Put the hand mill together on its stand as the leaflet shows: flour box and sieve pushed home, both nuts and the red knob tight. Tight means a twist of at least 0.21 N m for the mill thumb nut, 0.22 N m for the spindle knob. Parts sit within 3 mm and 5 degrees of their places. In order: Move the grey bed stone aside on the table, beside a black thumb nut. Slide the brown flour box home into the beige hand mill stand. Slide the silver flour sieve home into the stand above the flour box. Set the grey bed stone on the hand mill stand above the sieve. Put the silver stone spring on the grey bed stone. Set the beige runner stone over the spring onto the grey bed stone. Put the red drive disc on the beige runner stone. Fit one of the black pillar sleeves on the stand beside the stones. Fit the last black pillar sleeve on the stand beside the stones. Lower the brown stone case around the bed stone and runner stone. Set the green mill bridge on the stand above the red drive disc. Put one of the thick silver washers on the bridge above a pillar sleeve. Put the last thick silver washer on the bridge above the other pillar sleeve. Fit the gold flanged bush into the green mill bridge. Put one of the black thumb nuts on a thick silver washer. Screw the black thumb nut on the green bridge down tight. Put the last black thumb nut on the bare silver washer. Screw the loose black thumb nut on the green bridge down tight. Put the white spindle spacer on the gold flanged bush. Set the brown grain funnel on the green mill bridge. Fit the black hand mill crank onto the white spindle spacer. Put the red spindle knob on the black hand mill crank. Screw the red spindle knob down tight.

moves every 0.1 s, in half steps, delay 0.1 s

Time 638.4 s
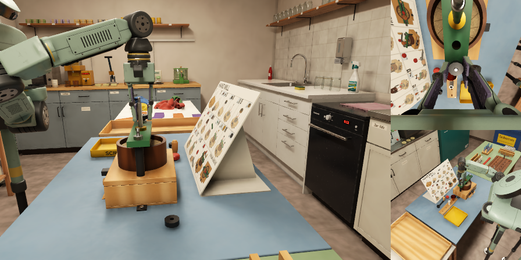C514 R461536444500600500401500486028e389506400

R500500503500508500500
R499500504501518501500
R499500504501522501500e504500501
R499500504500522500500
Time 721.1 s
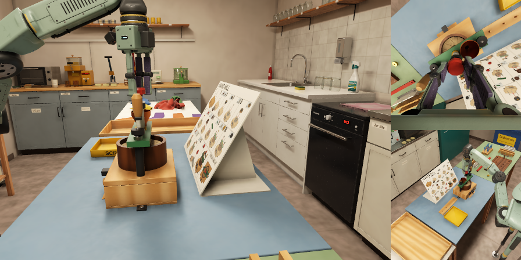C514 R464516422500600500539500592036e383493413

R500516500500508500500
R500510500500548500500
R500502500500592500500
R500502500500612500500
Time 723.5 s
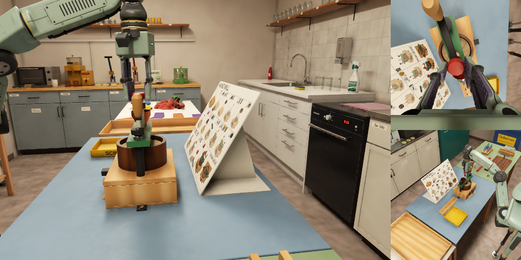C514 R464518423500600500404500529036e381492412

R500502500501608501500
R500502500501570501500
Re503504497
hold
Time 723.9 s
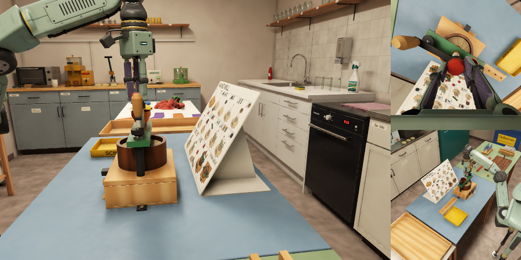C514 R464518423500600500440500580036e381491412

hold
R500502500500450500510
R499502501500400500500
R499502501500382500500
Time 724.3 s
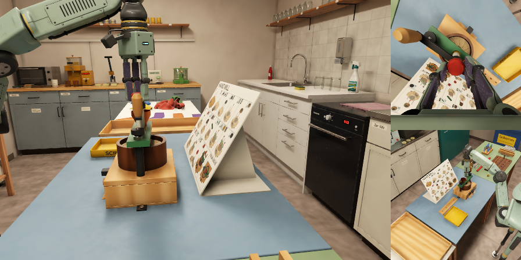C514 R464518423500600500423500564040e381493411

R499500499500378500500
R500500500500380500500
R500500500500380500500
R500500500500380500500
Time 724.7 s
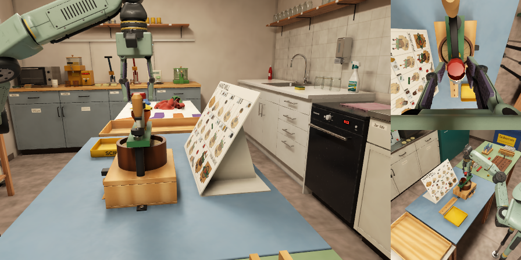C514 R463519423500600500402500479046e383496410

R500498500500380500500
R499500499500378500500e501506499
R499500499500380500500
R500500500500380500500e499498501
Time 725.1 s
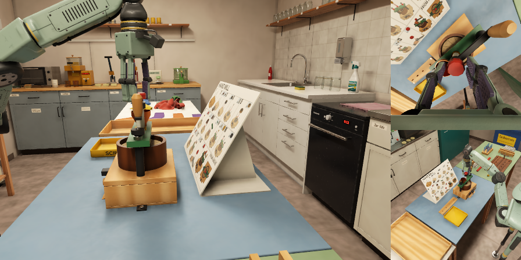C514 R463519423500600500456500410046e384498409

R500500500500380500500
R501500499500378500500e499498501
R501500499501380499500
R500500500501380499500e499498499
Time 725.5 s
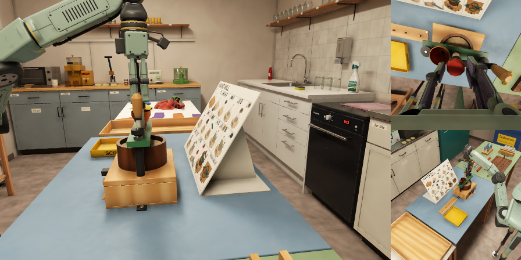C514 R463519422500600500543500409046e384498409

R500500500500382500500
R501500499499380499500e501498501
R503502500500378500500e499498501
R500500500500378500500
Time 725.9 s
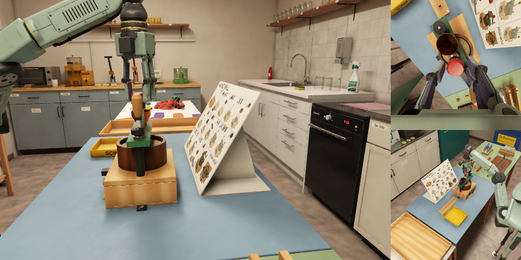C514 R464519422500600500597500476046e384499409

R500498500500380500500e499500501
R500500500500378500500
R501500501500380500500e499498501
R501502501500378500500
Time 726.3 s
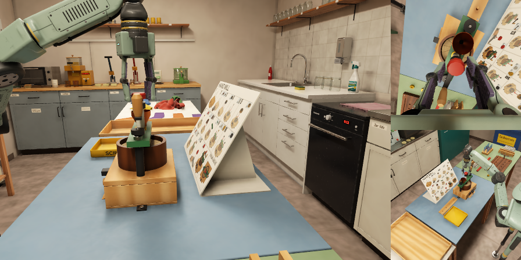C514 R464518422500600500580500560046e384499410

R500500500500394500485e496496502
R500500500500480500500
R500498500500568500500
R500500500500612500500
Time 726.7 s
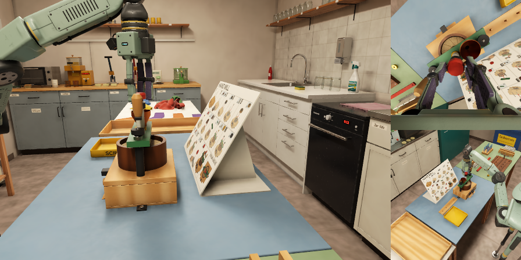C514 R464518423500600500550500587039e384498410

R500500500500620500500
R500500500500620500500
R500500500500618500493
R500500500500622500500
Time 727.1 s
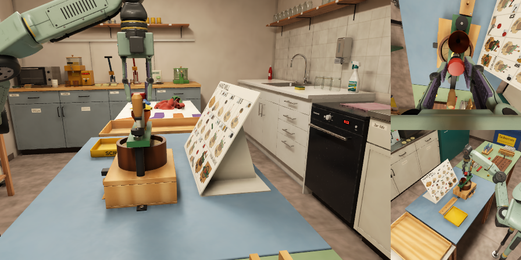C514 R463518422500600500600500506036e382494411

R500500500500622500504
R500502500500622500500
R500502500500620500500e497496500
R500502500499620501500
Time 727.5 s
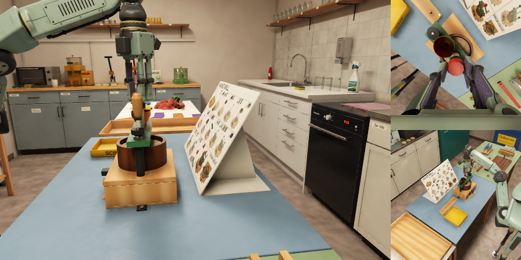C514 R463519422500600501574500433036e380492411

R500502500499620501500e501502501
R500502500500620500500e503504497
R500502500500622500500e500502497
R500502500500622500500e499498499
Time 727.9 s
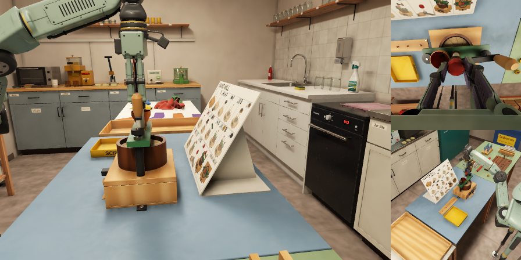C514 R463519423500600500496500400036e381492411

R500502500500622500500e500500500
R500502500500620500500e504502498
R500502500500620500500
R500502500500622500500e501500499
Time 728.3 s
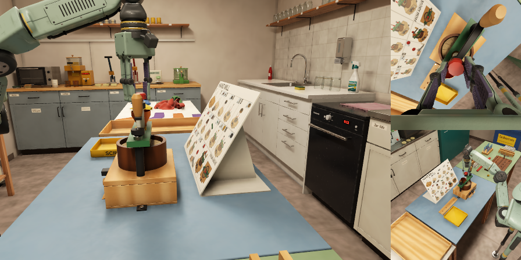C514 R463519423500600500419500442036e381492411

R500502500501620501500
R500502500501622501500e503504500
R500502500499622501500e503504500
R500502500499622501500e503502500
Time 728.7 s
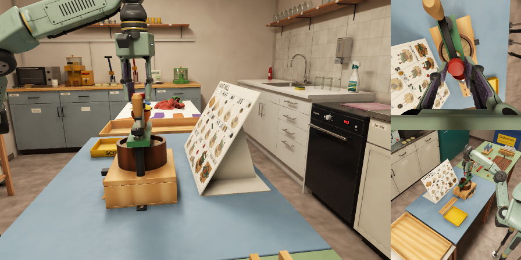C514 R464519423500600500404500526036e381492412

R500502500501614501500e503500500
R500502500501570501500
R500500500501526501500
hold
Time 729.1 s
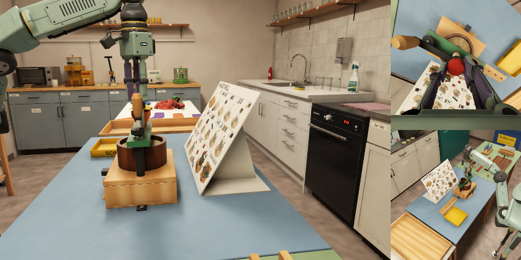C514 R464519423500600500440500580036e381492412

hold
R499500501500450500510
R499500501500400500500
R499500501501380501500
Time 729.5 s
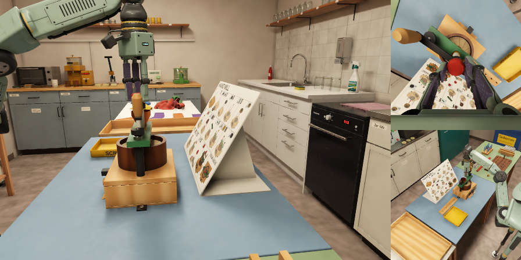C514 R464519423501600500422501563040e381492411

R500500500501380501500
R500502500500380500500
R500500500500378500500
R497500500500380500500
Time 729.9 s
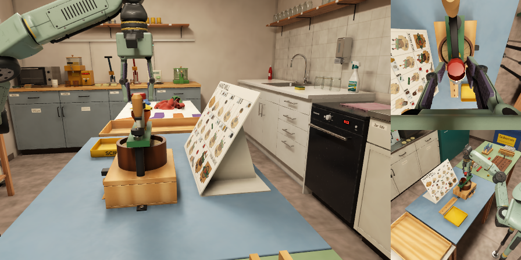C514 R463519423500600500402500479046e383496410

R499500499500380500500
R500500500500378500500
R500500500500380500500e501504499
R501500499500380500500
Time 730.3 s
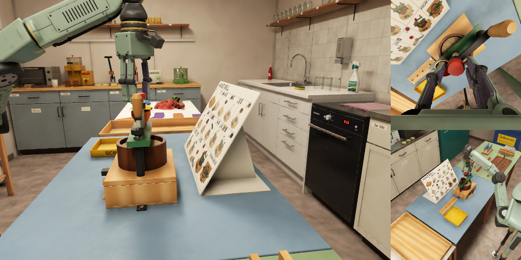C514 R463519423500600500456500410046e384499409

R500500497501380499500e497498500
R500502500501380499500
R500500500500380500500e497498500
R500500500500378500500
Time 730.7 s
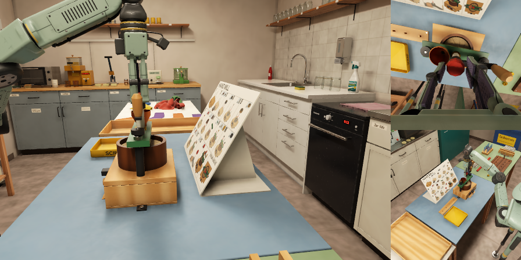C514 R463519422500600501541501409046e384499409

R501498499500378500500e499498501
R501500499500378500500
R501500501500378500500e500498503
R501502501500380500500
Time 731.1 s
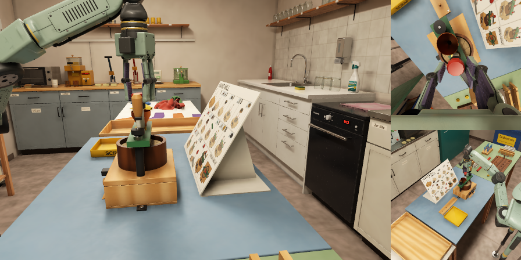C514 R463519422500600500597500476046e384499409

R500500500501378499500e500498500
R500500500501382499500
R500498500499378499500e499496501
R501500501499378499500e499496501
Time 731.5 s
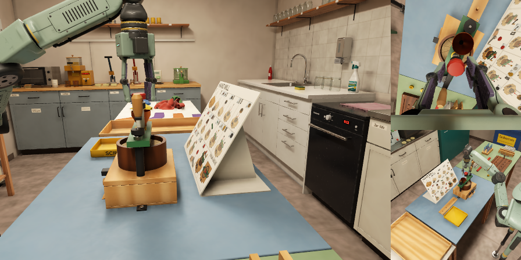C514 R463519422500600501580500560046e384499409

R501500501500394500485
R500500500500480500500e497494503
R500500500500570500500
R499500499500612500500
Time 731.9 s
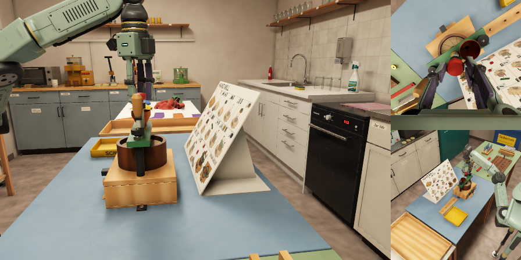C514 R464519422500600500558500582036e383497410

R500500500500622500500
R500500500500622500500
R500500500500618500493
R500500500500622500504
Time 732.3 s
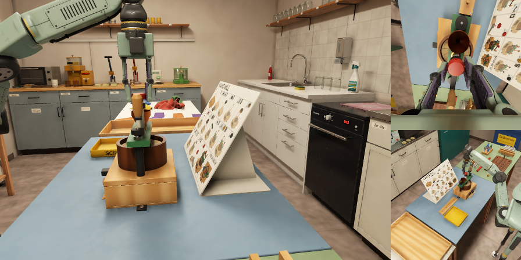C514 R463519422500600500599500516035e382495410

R500500500500620500500
R500500500500622500500
R500500500500622500500e496494502
R500500500500622500500e505508494
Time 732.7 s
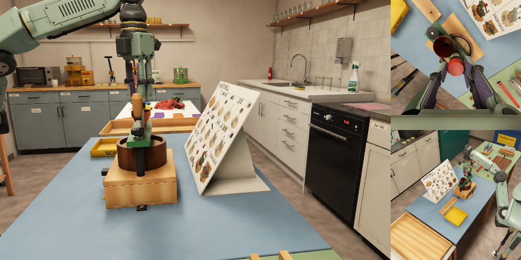C514 R463519422500600500575500434035e381492411

R500500500500622500500
R500500500500618500500e503506497
R500500500500620500500
R500500500500622500500e499498501
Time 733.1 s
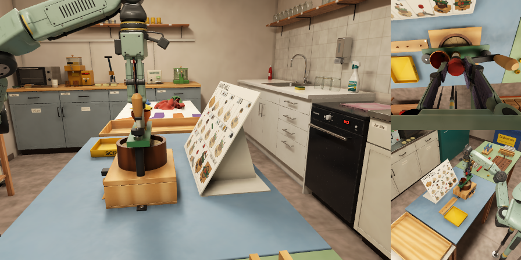C514 R463519423500600500495500400035e381493411

R500500500500620500500e503504500
R500500500500620500500
R500500500500620500500
R500500500500622500500e497494503
